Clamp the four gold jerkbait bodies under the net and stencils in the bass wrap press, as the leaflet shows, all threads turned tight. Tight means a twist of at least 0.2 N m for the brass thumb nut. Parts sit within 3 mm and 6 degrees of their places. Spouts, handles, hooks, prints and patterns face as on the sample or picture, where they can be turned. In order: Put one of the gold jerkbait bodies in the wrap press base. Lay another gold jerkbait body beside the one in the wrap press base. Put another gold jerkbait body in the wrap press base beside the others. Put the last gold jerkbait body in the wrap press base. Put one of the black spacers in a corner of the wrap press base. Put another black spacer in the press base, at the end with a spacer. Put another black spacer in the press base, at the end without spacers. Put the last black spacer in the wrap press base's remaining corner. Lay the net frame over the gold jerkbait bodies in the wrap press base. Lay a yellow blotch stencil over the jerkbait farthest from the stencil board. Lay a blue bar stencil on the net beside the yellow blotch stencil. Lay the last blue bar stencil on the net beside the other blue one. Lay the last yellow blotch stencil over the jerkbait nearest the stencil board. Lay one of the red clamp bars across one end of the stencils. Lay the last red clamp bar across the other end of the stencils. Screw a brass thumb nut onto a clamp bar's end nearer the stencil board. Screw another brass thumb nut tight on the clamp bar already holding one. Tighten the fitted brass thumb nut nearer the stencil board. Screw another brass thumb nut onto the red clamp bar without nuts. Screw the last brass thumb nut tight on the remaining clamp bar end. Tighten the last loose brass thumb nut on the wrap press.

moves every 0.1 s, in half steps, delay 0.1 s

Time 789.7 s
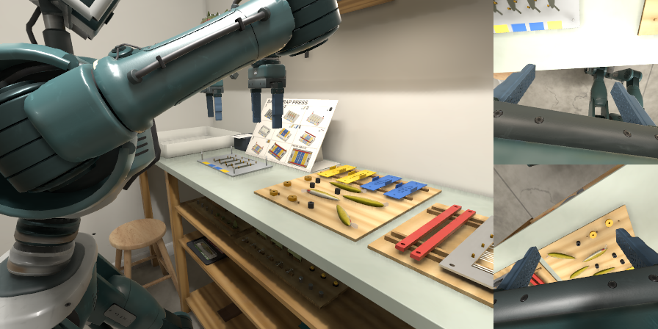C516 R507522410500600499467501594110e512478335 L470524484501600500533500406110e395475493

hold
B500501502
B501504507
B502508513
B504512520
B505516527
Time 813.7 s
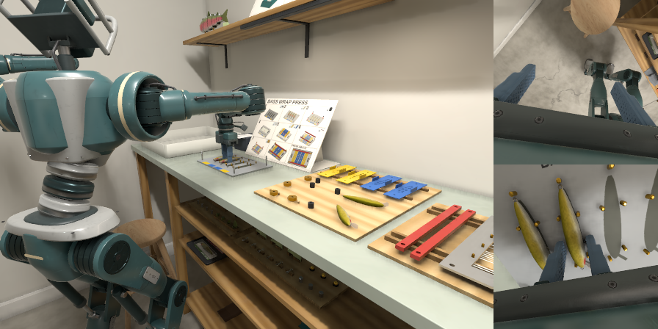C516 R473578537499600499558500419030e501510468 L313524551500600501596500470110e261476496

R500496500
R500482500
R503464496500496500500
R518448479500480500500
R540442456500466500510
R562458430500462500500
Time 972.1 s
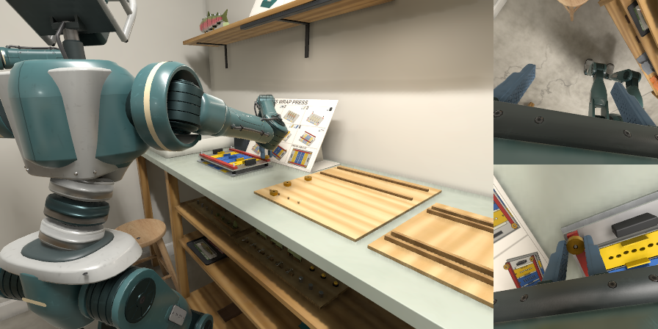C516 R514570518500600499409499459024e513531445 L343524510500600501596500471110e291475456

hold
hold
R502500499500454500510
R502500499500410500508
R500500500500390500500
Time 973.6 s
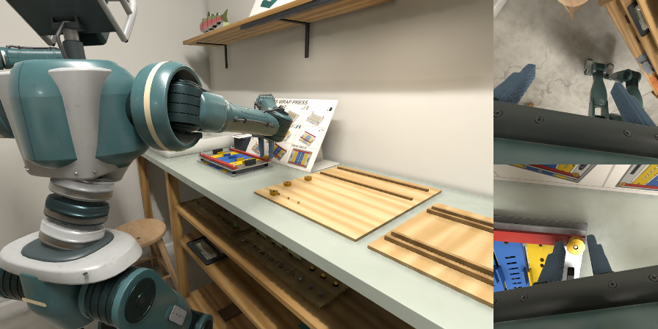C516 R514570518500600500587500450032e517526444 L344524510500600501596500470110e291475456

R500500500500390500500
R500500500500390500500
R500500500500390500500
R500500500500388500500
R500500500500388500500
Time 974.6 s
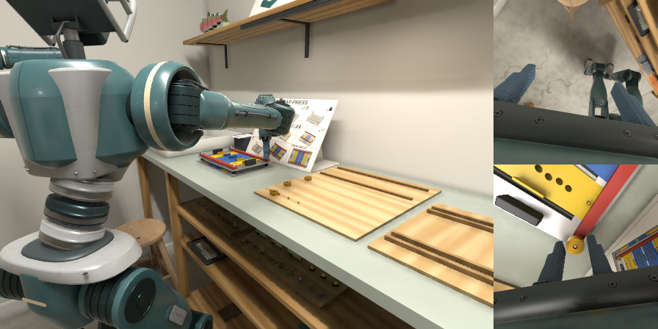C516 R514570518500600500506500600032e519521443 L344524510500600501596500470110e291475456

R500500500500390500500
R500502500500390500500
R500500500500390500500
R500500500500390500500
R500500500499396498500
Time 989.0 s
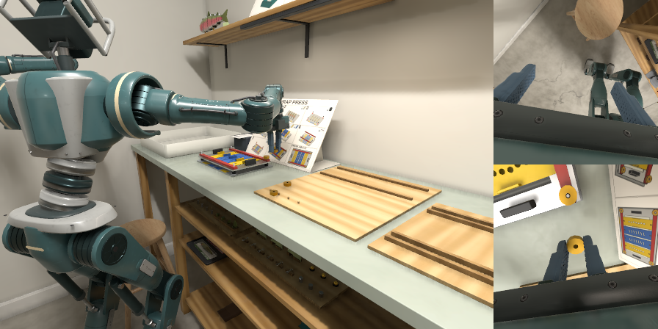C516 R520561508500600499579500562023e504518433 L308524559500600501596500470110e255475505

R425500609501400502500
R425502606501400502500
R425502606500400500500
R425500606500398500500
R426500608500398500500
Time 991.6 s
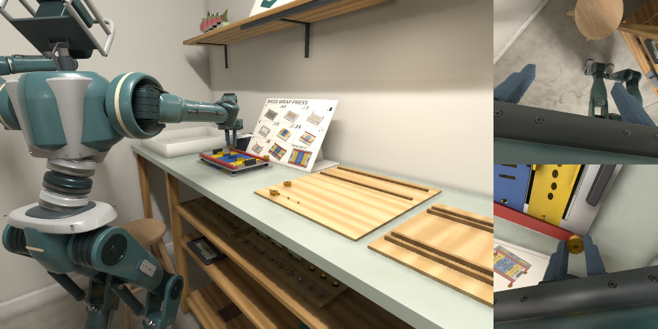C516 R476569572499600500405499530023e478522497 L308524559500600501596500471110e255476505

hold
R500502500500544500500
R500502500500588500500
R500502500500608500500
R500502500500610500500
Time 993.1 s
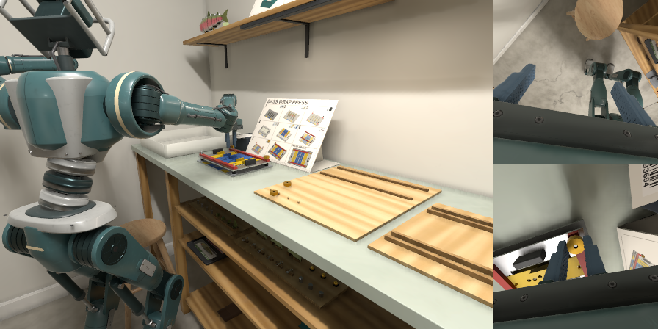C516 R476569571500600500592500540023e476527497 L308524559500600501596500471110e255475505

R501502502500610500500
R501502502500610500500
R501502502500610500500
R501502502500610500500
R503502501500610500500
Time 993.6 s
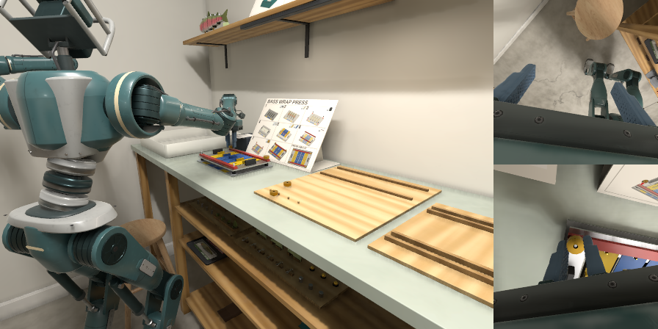C516 R476569572500600499583500444023e474529498 L308524559500600501596500470110e255475505

R503502501500610500500e490514503
R503502501500610500500
R503502501500610500500
R503502501500610500500e500502500
R502502499500610500500
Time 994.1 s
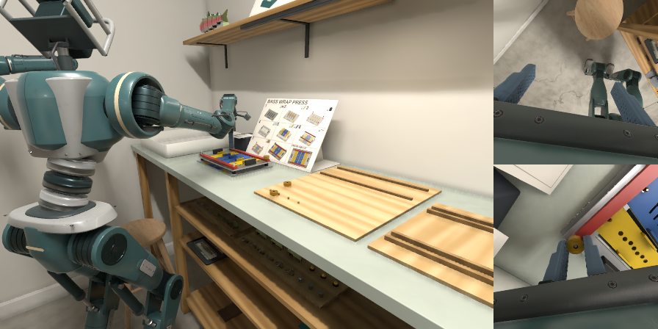C516 R475569572499600500496500400023e472532499 L308524559500600501596500471110e255476505

R502502499500610500500e502500499
R502502499500610500500
R502502499500610500500
R502502499499602498500
R502502499498566501500
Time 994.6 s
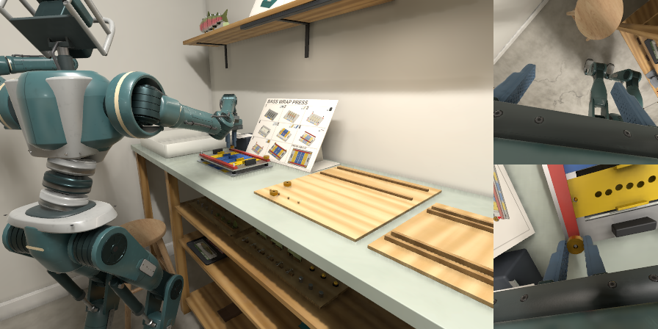C516 R476569572499600500414500449023e471533498 L308524559500600501596500471110e255475505

hold
R502502499500504500500
hold
hold
R502502499500454500510
R502502499500410500509
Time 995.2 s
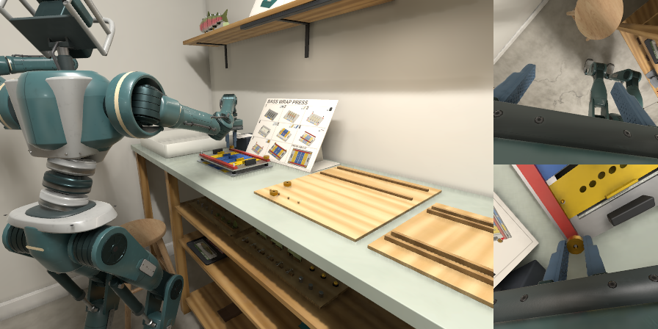C516 R476569572499600500407499464023e471533499 L308524559500600501596500471110e255475505

R500500500500390500500
R498500501500390500500
R498498501500390500500
R501498502502390499500
R502500499502390499500
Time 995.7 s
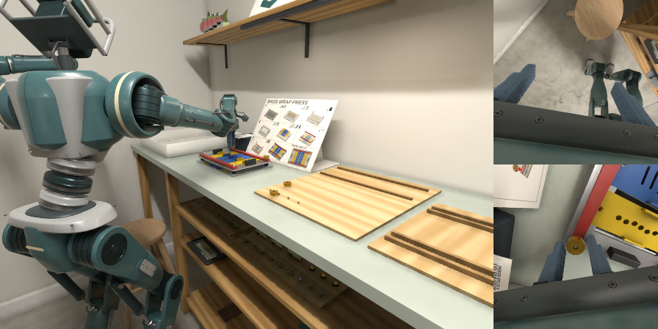C516 R476570572499600500479499402032e473530498 L308524559500600501596500470110e255475505

R500500500500390500500
R498498501500390500500
R500500500500390500500
R502500499500390500500
R500500500500390500500
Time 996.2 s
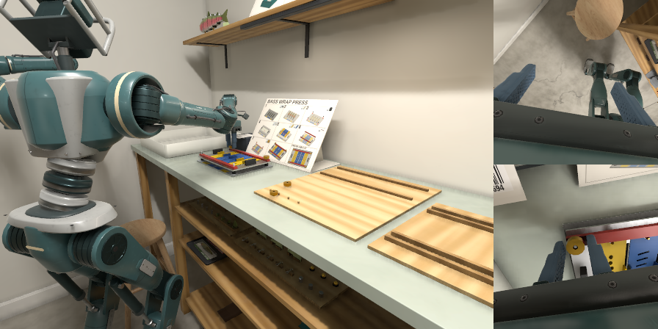C516 R476570571500600500572500430032e475528497 L308524559500600501596500471110e255475505

R498500501500390500500e502498499
R500500500500390500500
R500500500500390500500
R500498500500392500500
R500500500500390500500
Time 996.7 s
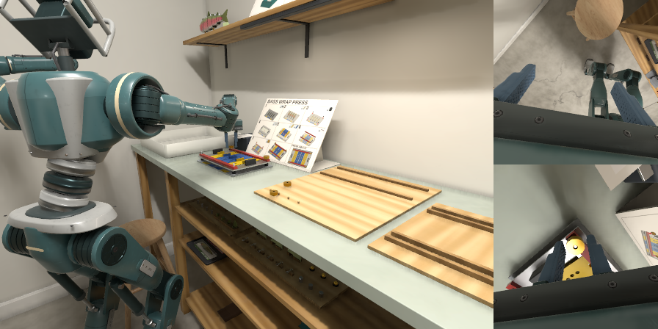C516 R476570571500600500597500524032e476526497 L308524559500600501596500471110e255476505

R500500500501390502500
R500500500500390500500
R500500500500390500500
R500500500500390500500
R500500500500390500500
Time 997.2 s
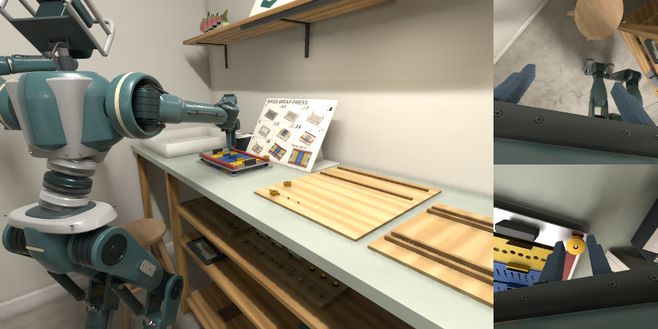C516 R476570571499600500531501595032e477523497 L308524559500600501596500470110e255476505

R500500500500390500500
R500500500500390500500
R501500502500390500500e499498498
R500498500500390500500
R500500500500390500500
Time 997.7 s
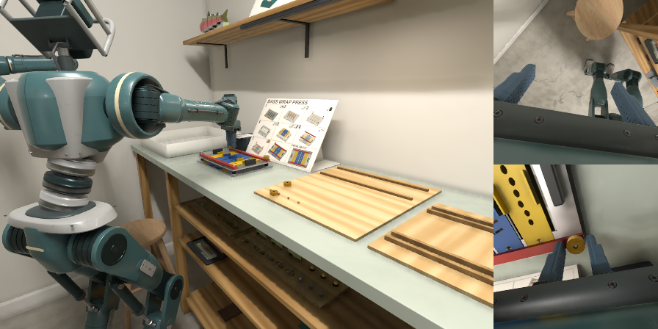C516 R476570572500600500436500577032e478522496 L308524559500600501596500470110e255476505

R500500500500398500500
R500500500500436500500
R500500500500476500500
hold
hold
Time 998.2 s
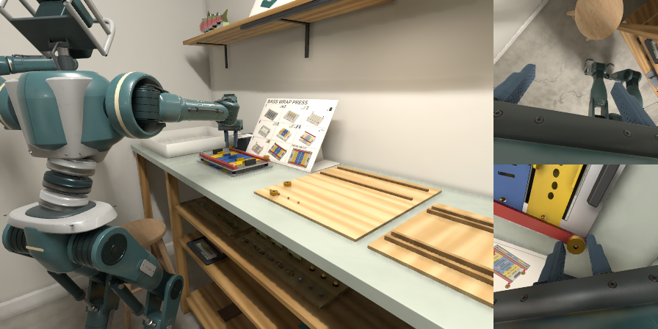C516 R476570572500600500404500528032e478521496 L308524559500600501596500470110e255476505

R500500500500546500480
R500500500500590500500
R500500500500608500500
R500500500500610500500
R500500500500610500500e496510502
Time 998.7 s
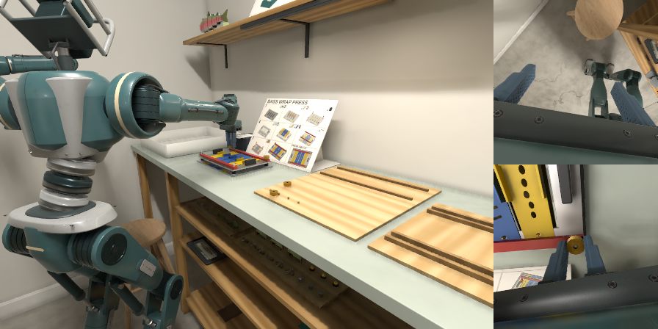C516 R476570572500600500438500578024e478521496 L308524559500600501596500471110e255476505

R500500500500610500500
R500500500500610500500
R500500500500610500500
R500500500500610500500
R500500500500610500500
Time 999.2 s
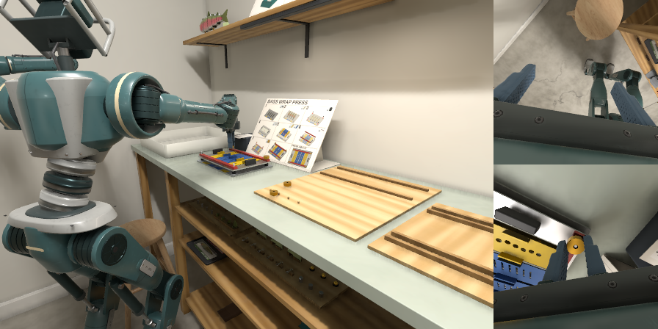C516 R476570572500600500534500594023e478523497 L308524559500600501596500471110e255476505

R500500500500610500500
R500500500501610502500e495514503
R500500500501610502500
R500500500500610500500
R500500500498610501500
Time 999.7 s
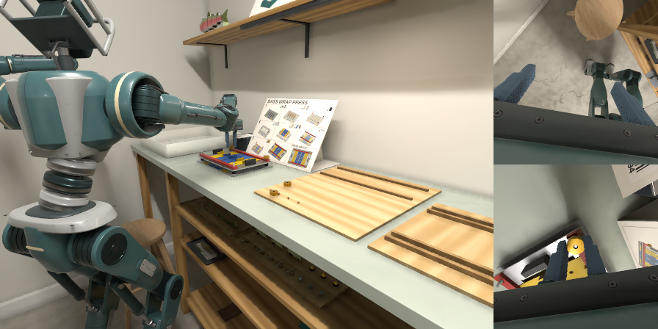C516 R476570572499600500598501522023e477526497 L308524559500600501596500470110e255475505

R500500500498610501500
R500500500500610500500
R500500500500610500500
R502500499500610500500
R502500499500610500500
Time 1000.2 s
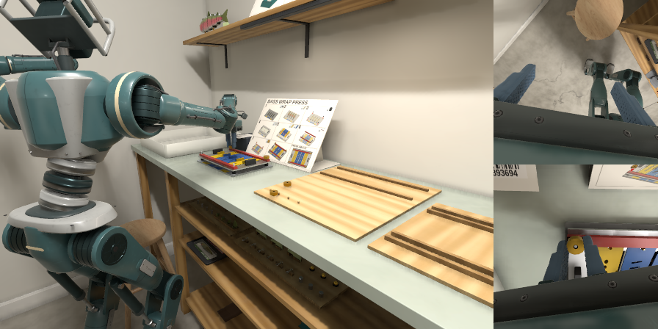C516 R476570572499600500570500429023e476527497 L308524559500600501596500470110e255475505

R502500499500610500500
R500500500500610500500e489514506
R502502499498610501500
R502502499498610501500
R502502499500610500500
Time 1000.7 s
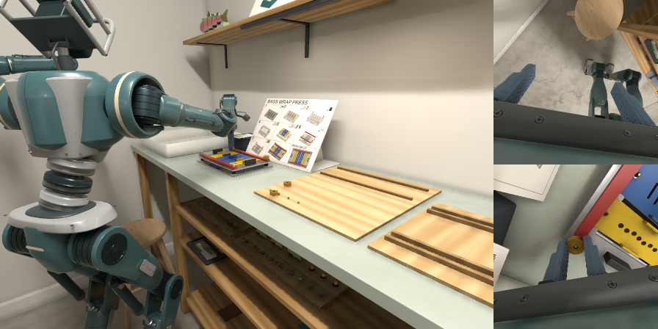C516 R476570572499600500477500403023e474530498 L308524559500600501596500471110e255476505

R502500499500610500500
R502502499500610500500
R502502499498604501500
R502502499498566501500
R502502499500524500500
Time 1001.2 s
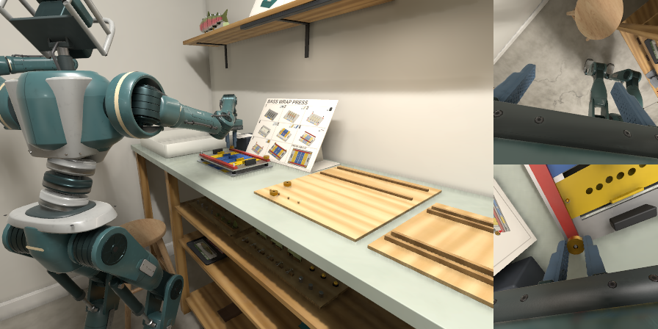C516 R476570572499600500407499463023e472532498 L308524559500600501596500471110e255475505

hold
hold
R502500499500454500510
R502500499500410500500
R500500500500390500500
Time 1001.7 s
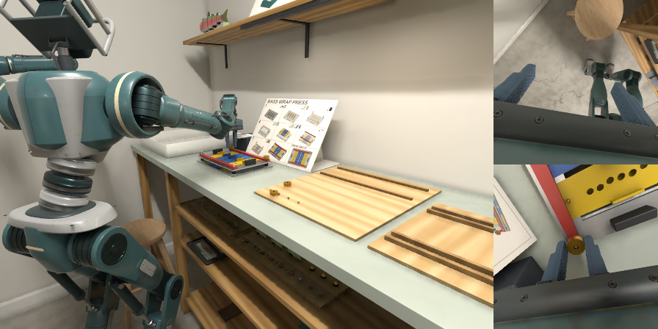C516 R476570571500600500415500448030e472532498 L308524559500600501596500470110e255476505

R498500501500390500500e504494500
R500500500500390500500
R500500500500390500500
R501498502500390500500
R498500501500390500500
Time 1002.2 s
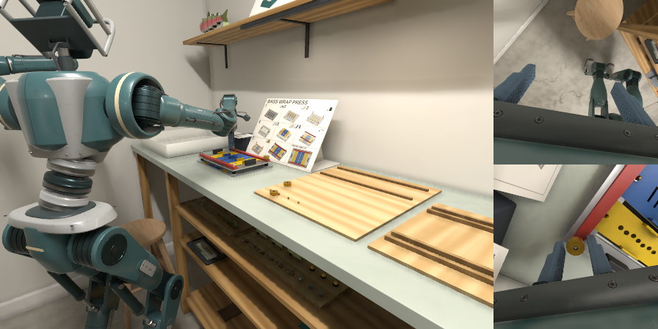C516 R476570571500600500499500400033e474530498 L308524559500600501596500471110e255476505

R500500500500390500500
R500500500501390502500
R500498500501390502500
R500500500500390500500
R500500500502390499500
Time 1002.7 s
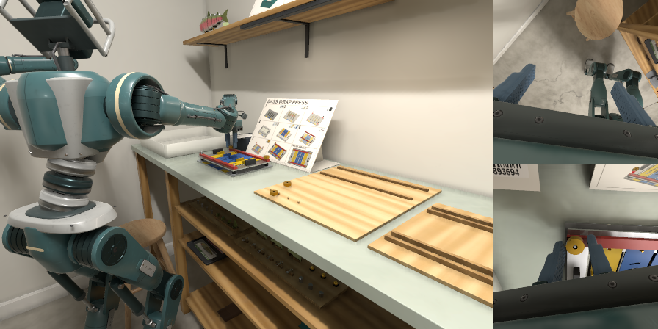C516 R476570572499600500585501447033e476527497 L308524559500600501596500470110e255476505

R500500500502390499500e503498501
R500500500500390500500
R500500500500390500500
R500500500500390500500
R500498500500390500500
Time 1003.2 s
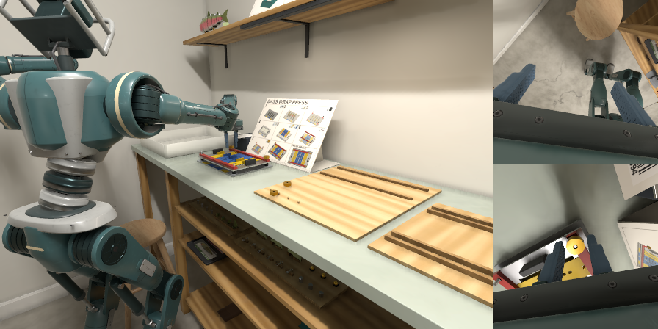C516 R476570572500600500590500543033e477525497 L308524559500600501596500470110e255475505

R500500500500390500500
R500500500500390500500
R500500500500390500500
R500500500500388500500
R500500500500388500500
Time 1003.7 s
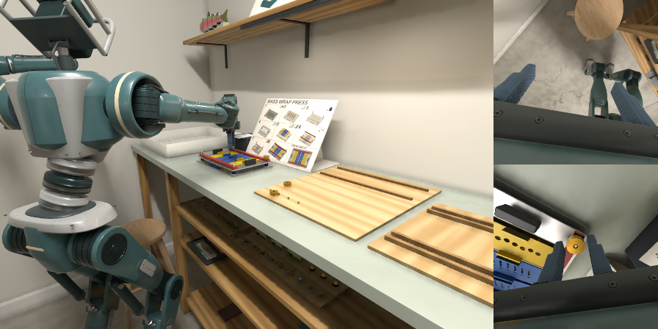C516 R476570572500600500511500599033e478523497 L308524559500600501596500470110e255475505

R500500500500390500500
R500500500500390500500
R500500500500390500500e500500500
R500500500500390500500
R500500500500398500500
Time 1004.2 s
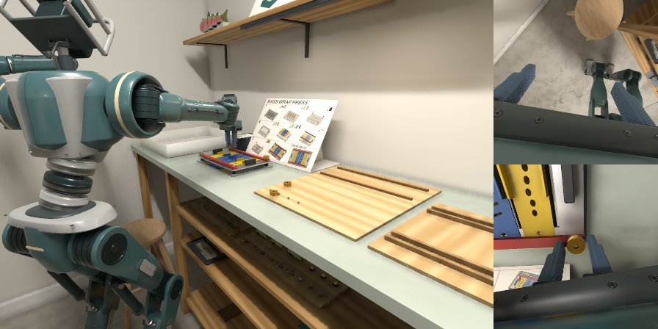C516 R476570571500600500421500561033e478521496 L308524559500600501596500471110e255475505

R501498502500436500500
R500500500500476500500
hold
hold
R500500500500546500479
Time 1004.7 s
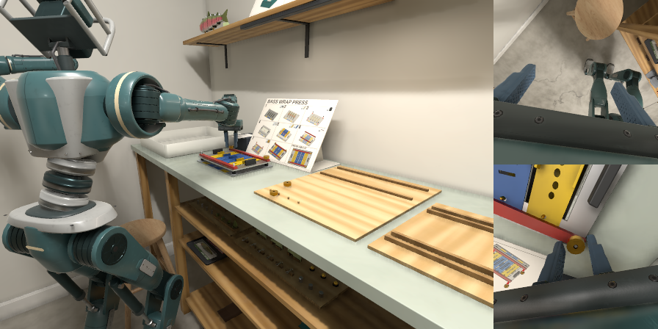C516 R476570572500600500404500526033e478521496 L308524559500600501596500470110e255475505

R500500500500590500500
R500500500500608500500
R500500500500610500500
R500500500500610500500
R500500500500610500500
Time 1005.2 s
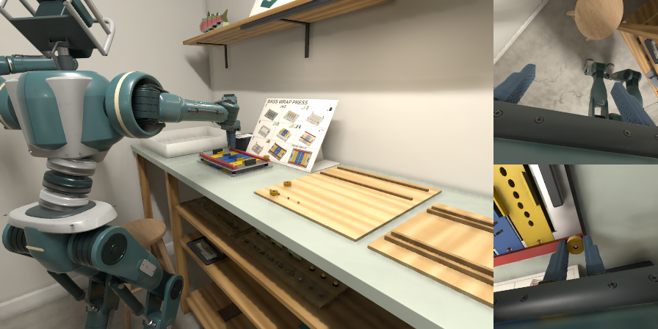C516 R476570572500600500454500589023e478521496 L308524559500600501596500471110e255475505

R500500500500610500500e496510502
R500500500500610500500
R500500500500610500500
R500500500500610500500
R500500500500610500500
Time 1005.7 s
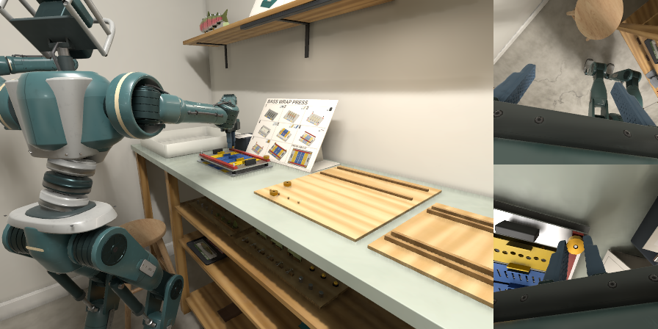C516 R476570572500600500551500586023e477523497 L308524559500600501596500471110e255476505

R500500500500610500500
R500500500500612500500
R500500500501612502500e496514500
R500500500501610502500
R500500500500610500500
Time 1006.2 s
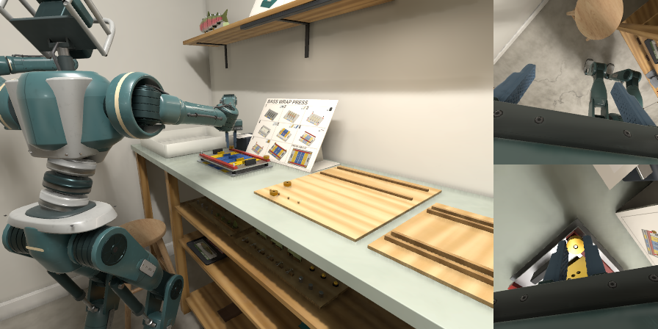C516 R476570572499600500600501502023e476525497 L308524559500600501596500470110e255476505

R500500500500610500500
R500500500500610500500
R502500499500610500500
R500500500500610500500
R500500500500610500500
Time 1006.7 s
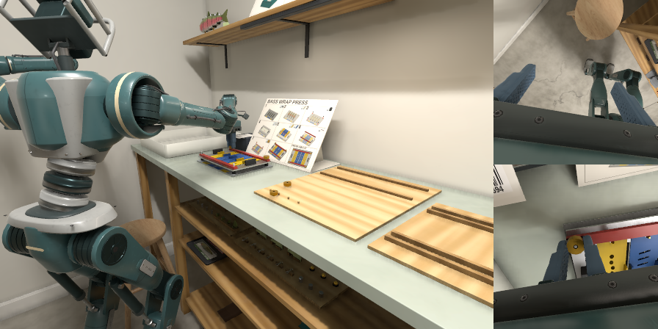C516 R476570572500600500555500416023e475528497 L308524559500600501596500471110e255476505

R500500500500610500500e488516504
R502500499500610500500
R502500499500610500500
R502500499501610502500
R502500499501610502500
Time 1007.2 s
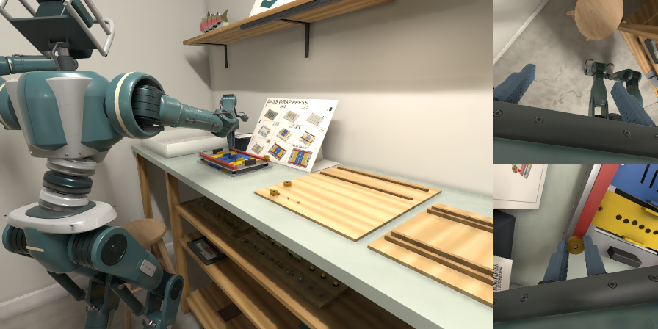C516 R476570572500600500458500409023e473531498 L308524559500600501596500471110e255476505

R502500499500610500500
R502500499500604500500
R502500499498566501500
R502500499498524501500
R502500499500504500500
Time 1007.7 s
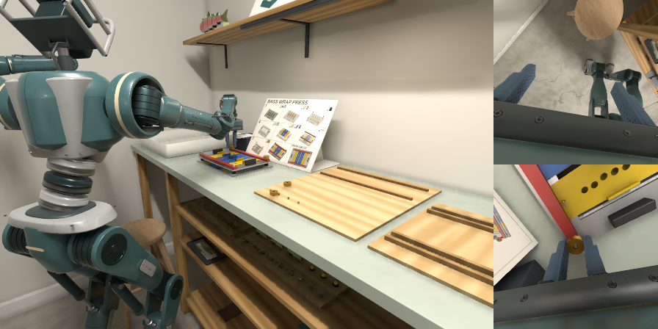C516 R476570572499600500406499466023e472533498 L308524559500600501596500471110e255476505

hold
hold
R502500499500454500510
R502500499500410500500
R500500500500390500500
R498500501500390500500
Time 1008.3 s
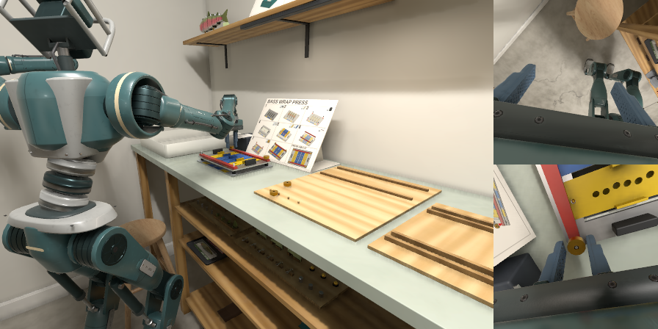C516 R476570571499600500421499439033e472532498 L308524559500600501596500470110e255476505

R500500500500390500500
R500500500500390500500
R500498500500390500500
R498500501500390500500e502496499
R500500500501390502500
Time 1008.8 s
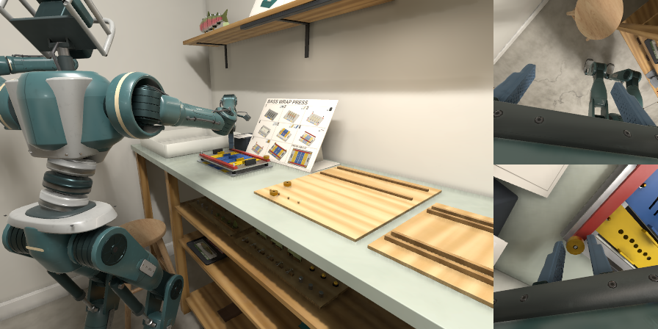C516 R476570571500600499510499400033e475528498 L308524559500600501596500470110e255476505

R500500500501390502500
R503500501502390499500
R500500500502390499500
R498500501500390500500
R498500501500390500500
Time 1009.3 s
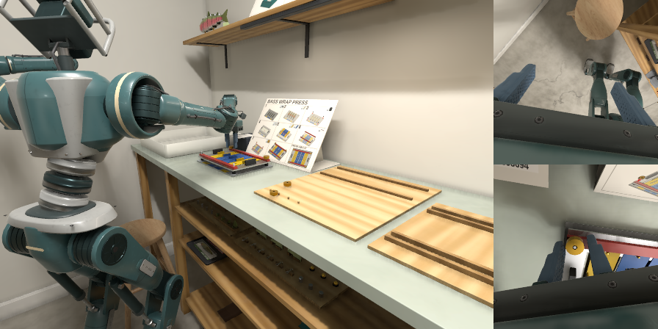C516 R476570572500600500590500456033e476527497 L308524559500600501596500470110e255476505

R500498500500390500500
R502498499500390500500
R500500500500390500500
R500500500500390500500
R500500500500390500500e500500500
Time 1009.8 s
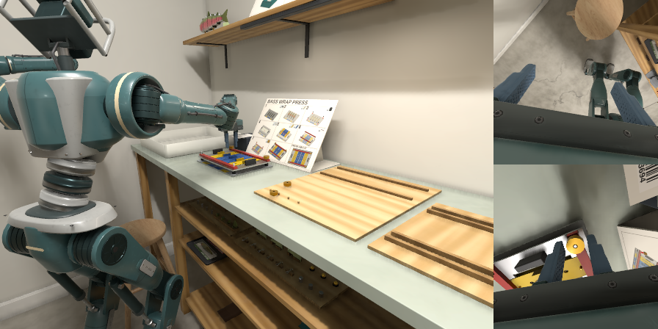C516 R476570572500600500585501553033e477524497 L308524559500600501596500470110e255476505

R500500500500390500500
R498500501500390500500
R501498502500390500500
R500500500501390502500
R500502500500390500500
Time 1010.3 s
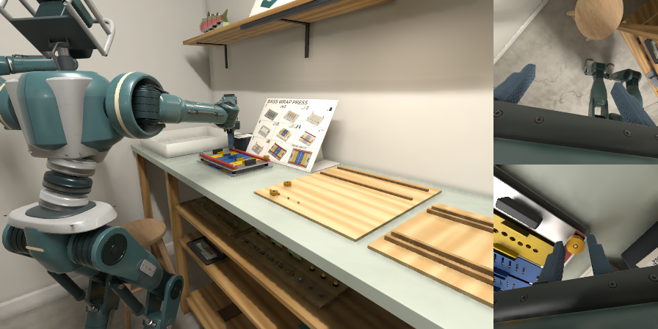C516 R476570572500600500500500600033e477523497 L308524559500600501596500471110e255476505

R500500500500390500500
R500498500500390500500
R500498500500390500500
R500500500500396500500
R500502500500434500500
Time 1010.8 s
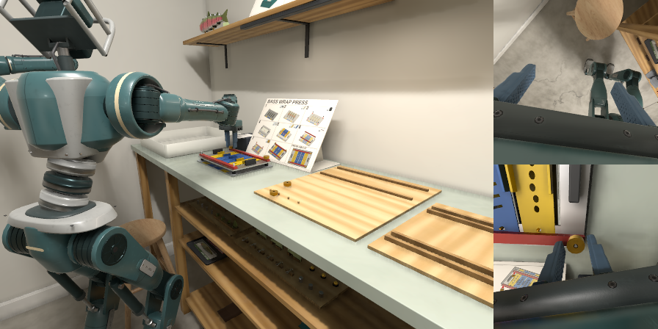C516 R476570572499600500415500553033e478521497 L308524559500600501596500471110e255476505

R502500499500476500500
hold
R500500500
R500500500500508500479
R500500500500544500500
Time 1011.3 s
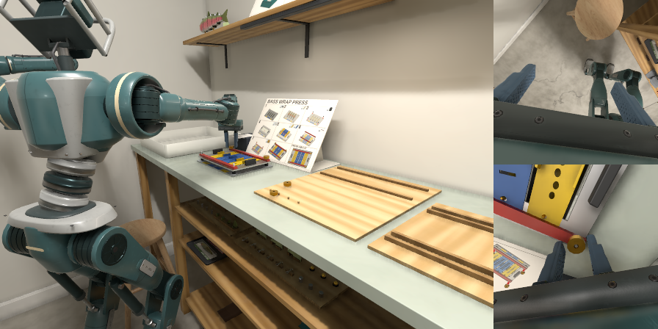C516 R476570572499600500404500526033e478520496 L308524559500600501596500470110e255476505

R500500500500586500500
R500500500500606500500
R500500500500610500500e497510499
R500500500500610500500
R500500500500610500500
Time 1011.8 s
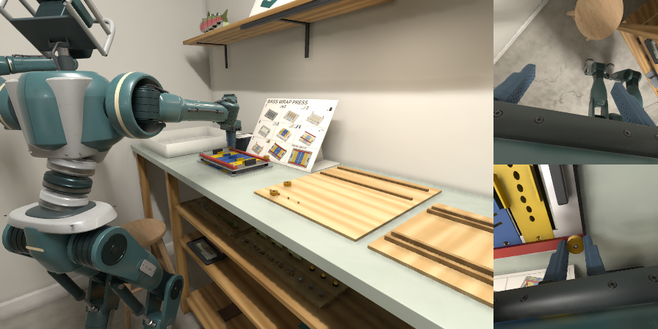C516 R476570572499600500445500583023e478521496 L308524559500600501596500470110e255476505

R500500500500610500500
R500500500500610500500
R500500500500610500500
R500500500500610500500
R500500500500610500500e495512503
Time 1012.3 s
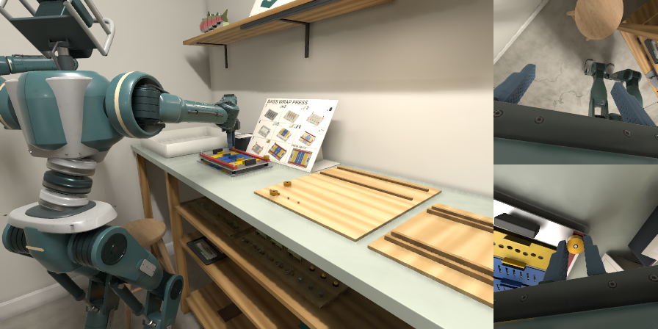C516 R476570572500600500542500591023e478523496 L308524559500600501596500470110e255475505

R500500500500610500500
R500500500500610500500
R500500500501608502500
R500500500501598502500
R501500502500586500500
